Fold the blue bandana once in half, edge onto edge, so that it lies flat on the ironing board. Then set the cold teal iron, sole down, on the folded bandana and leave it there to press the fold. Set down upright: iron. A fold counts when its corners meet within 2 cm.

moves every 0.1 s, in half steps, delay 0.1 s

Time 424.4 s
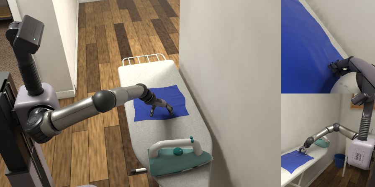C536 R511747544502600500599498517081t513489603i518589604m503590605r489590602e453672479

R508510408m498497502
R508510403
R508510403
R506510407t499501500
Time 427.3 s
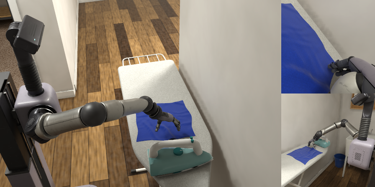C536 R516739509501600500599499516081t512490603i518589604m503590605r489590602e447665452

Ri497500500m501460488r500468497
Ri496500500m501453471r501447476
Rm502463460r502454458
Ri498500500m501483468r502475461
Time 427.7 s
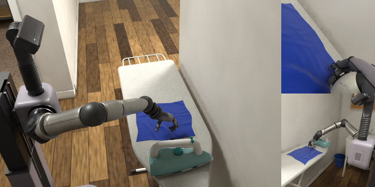C536 R516739509501600500599499516065t513490603i514589604m504546587r491547591e447665452

Rr501494477
hold
Rr500500495
R506494501t500507501i499492501r500501496
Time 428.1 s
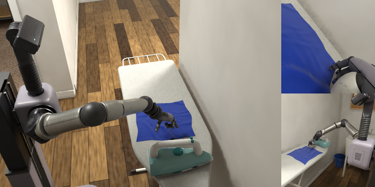C536 R516739509501600500599499516060t513490603i513589604m505536563r492533559e447665452

R518478500500502500500t500511501i499489501
R537462498502504501500t500513501i500488501
R555450498502506501500t500512500i500487500
R574456499500508500500t500511500i500487500
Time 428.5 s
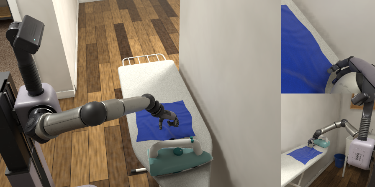C536 R520735509501600500599499515042t513501605i512577605m505536563r492534555e447665453

R592476499499508502500t500512500i500488500
R597504499499508502500t500512500i500489500
R589530497500508500500t500510500i500495500
R571544497i500495500
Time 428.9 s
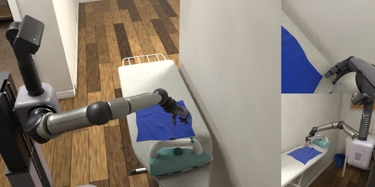C536 R534731508499600500599501510021t513515605i513562605m505536562r492534555e451670459

R553546497501504498500t500504499i501491499m500501499
R535536497t500501500i500498500m500501500
R518522500500502500500t501509498i501491498m500500499r500500499
Rt500499500i500503500m500500501r500499500
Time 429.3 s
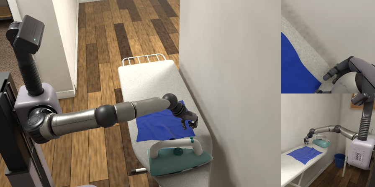C536 R543738508500600500600500508014t513520604i513557605m505537562r492534555e455680467

Rt500499500
Ri499505501r500500501
R500502500
hold
hold
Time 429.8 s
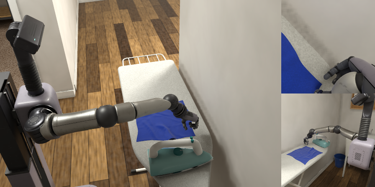C536 R543739508499600500600501508015t513520604i513559605m505537563r492534556e456682468

R500510500
R500520500
R500530500500498500500
R497536501
R497538501500496500500
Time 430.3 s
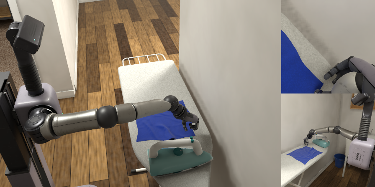C536 R543741508499600500600501508015t513520604i513559605m505537563r492534556e456683469

R497534501
R498528499
R498522499
hold
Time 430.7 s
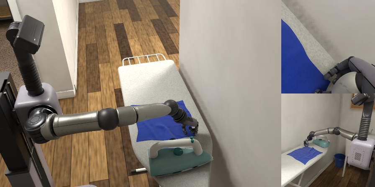C536 R543746508500600500600500510015t513520604i513559605m505537563r492534556e456686469

hold
hold
R496514500t500504500i500496500
R494510499
R489510499
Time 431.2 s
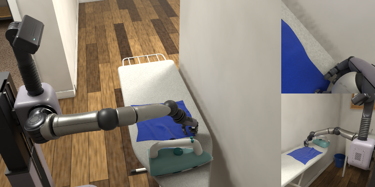C536 R543746508501600501600499510014t513521604i512559605m505537563r492534556e456686469

R486510497t500504500i500499500
R483510498499498502500t500503500
R481510497t500503500
R483508498t500503500
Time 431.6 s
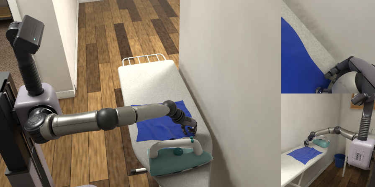C536 R542746508501600501599499510011t513526604i512562606m505537563r492534556e456684467

R483508498t500503500i501496499
R482510500t500503500i501497499
R482508500
R484508501t499502501i500499500
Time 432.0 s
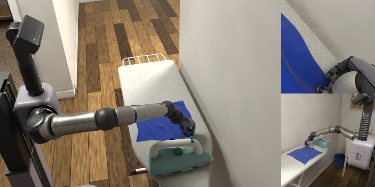C536 R539746507501600500599499510008t513530604i512563605m505537563r492534556e455682465

Rt499502501i500499500
Rt499502500
R496510500t500503500i501499500
Rt500504500
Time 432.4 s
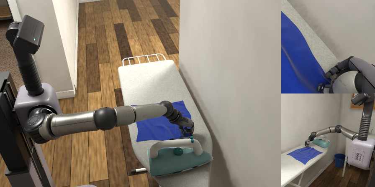C536 R538746507501600501599499510005t513533604i512564605m505537563r492534556e455681464

Ri501499500
Rt500505500i500499500
Rt500506500
hold
Rt501506497i501494499m500500499r500500499
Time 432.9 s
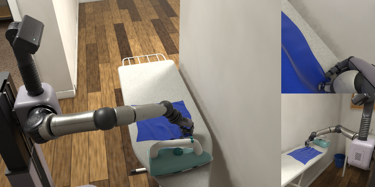C536 R538746507500600501599500510002t513536605i513564605m505537563r492534556e455681464

Rt501512496i501488498m500500497r500500497
R500508500t501514495i501486498
Ri501488498m500500497
Rt500507497m500500497r500500498
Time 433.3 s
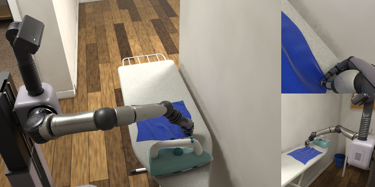C536 R538746507500600501599500510000t513545603i513558604m505537560r492534554e455681464

Ri501490498r500500498
Rm500500497r500500498
Rr500500498
Rt501508497m500500497r500500498
Rr500500498
Rr500501498
Rm500500498r500501498
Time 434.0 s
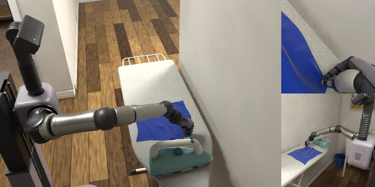C536 R538746507500600501599500511000t513545603i513557605m505538556r492534550e455681464

R500500500500500500500
R498498499m500500498r500501499
R498496499m500500498
R498492499499500502500r500501499
R497486501
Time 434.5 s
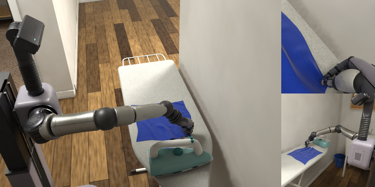C536 R538746507500600501599500511000t513545603i513557605m505539555r492535547e455680463

R497480501
R493472501
R483462498500502500500
R468450497
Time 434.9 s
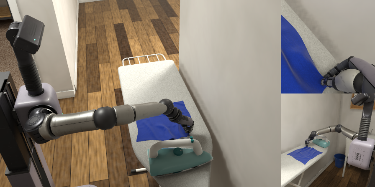C536 R538743507500600500599500511000t513545603i513557605m505539555r492536547e455679463

R451440496
R430434492
R410434489
R393446487500502500500
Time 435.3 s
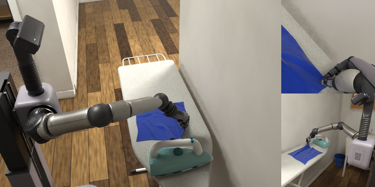C536 R531734506500600500600500510000t513545603i513557605m505539555r492536547e451670458

R380464485
R374490485
R373516486499502502500
R379540487
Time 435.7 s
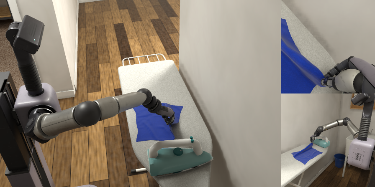C536 R513727504501600500600499509000t513545603i513557605m505539555r492536547e442659447

R388560487
R402568490
R419568491
R438560494
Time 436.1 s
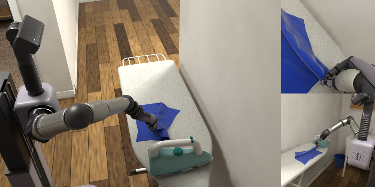C536 R494734502500600500600500508000t513545603i513557605m505539555r492536547e437657440

R457550497
R472538497
hold
hold
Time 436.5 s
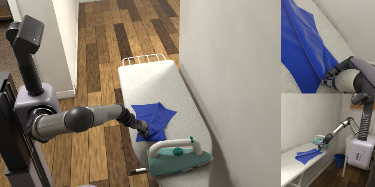C536 R486743501500600500600500508000t513545603i513557605m505539555r492536547e438659439

hold
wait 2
Rt500500499i501493498m500499500r500499502
Rt500486502i501498500m500499502r500499504
Rt500479501i500502500m500497505r500500506
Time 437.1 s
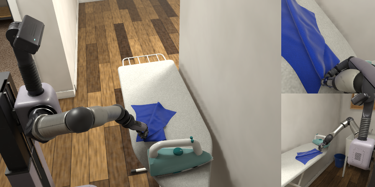C536 R485744501500600500600500508000t513545603i513557605m505539555r492536547e438659439

Rt499476501m500499505r500500506
Rt499484500m500500503r500499505
Rm500500502
Rm500500502
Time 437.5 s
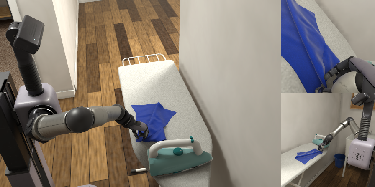C536 R485744501500600500600500508013t513522604i513559605m505537559r492535554e438659439

R499498502
R499476502m500500502
R504450506
R522428527500498500500
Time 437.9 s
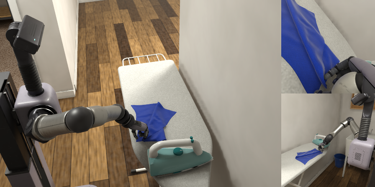C536 R485743501500600500600500508016t512520604i513559605m505537561r492534555e438659439

R543422553500496500500
R570436584500492500500
R588456606500488500500
R600478618500486500500
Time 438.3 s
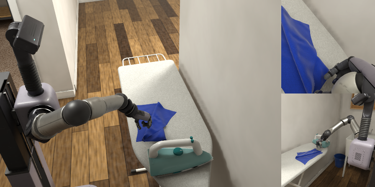C536 R491731507500600500600500510016t512519604i513559605m505536562r492534555e437654444

R604494625501486498500
R604508625501486498500
R600518623501486498500
R593532610501488498500
